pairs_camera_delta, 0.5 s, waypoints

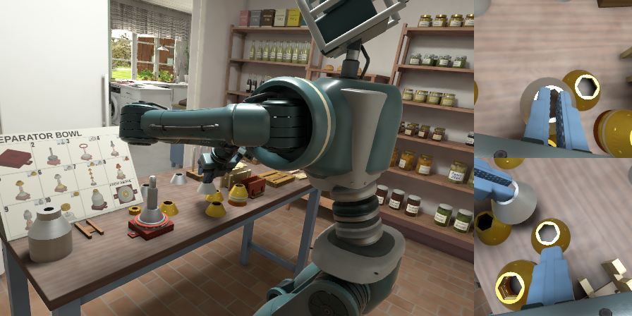R -33 43 1136, -59 81 -4, -48 -30 82, 0. L -100 73 1049, -38 61 69, 86 -5 51, 9. Base. Camera 470, 10 -95 -28

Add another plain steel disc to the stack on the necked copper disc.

R: position x=-75 y=-44 z=+76 rotation rx=-4.2 ry=+37.1 rz=+11.3 grip=+4 | L: position x=+50 y=-25 z=+13 rotation rx=-1.3 ry=+10.2 rz=+3.1 grip=+2 | base forward=+0 left=+0 turn_left=+0.0
